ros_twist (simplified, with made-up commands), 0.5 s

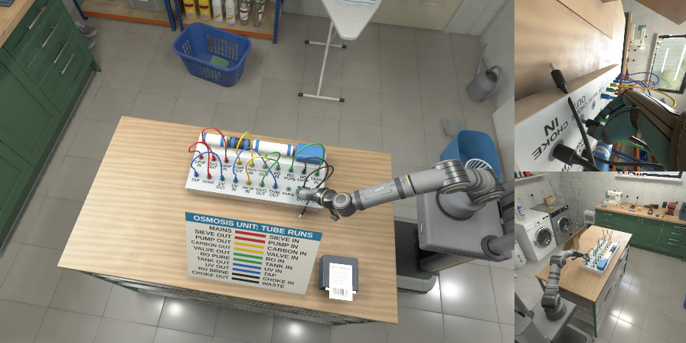R 653 58 75, 11 -68 -72, 99 16 0, 3, tips 14 29 104, 13 50 105, 5 37 53. Base. Camera 769 577 1191, 6 -45 -89, -99 -16 2

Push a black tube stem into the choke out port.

twist: {linear: {x: 0.001, y: -0.003, z: -0.016}, angular: {x: 0.08, y: 0.01, z: 0.00}}
gripper: {position: 0.000}
thumb: {thumb_x: 0.001, thumb_y: 0.010, thumb_z: -0.005}
index: {index_x: 0.002, index_y: -0.010, index_z: -0.005}
middle: {middle_x: 0.000, middle_y: 0.000, middle_z: 0.000}
cmd_vel: {linear: {x: 0.000, y: 0.000}, angular: {z: 0.000}}
